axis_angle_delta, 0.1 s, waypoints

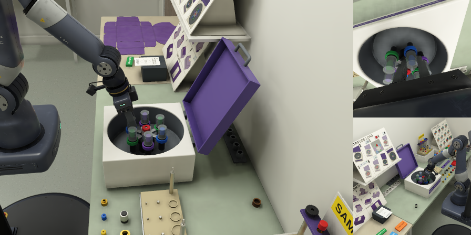R 426 -33 141, 28 2 -96, -5 100 0, 27. Base. Camera 400 -862 792, 16 78 -61, 99 -16 6

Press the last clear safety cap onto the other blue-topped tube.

position: 0.1 0.0 0.0; rotation: -0.14 0.68 0.72 0.7; gripper: 1.8
base: 0.0 0.0 0.0
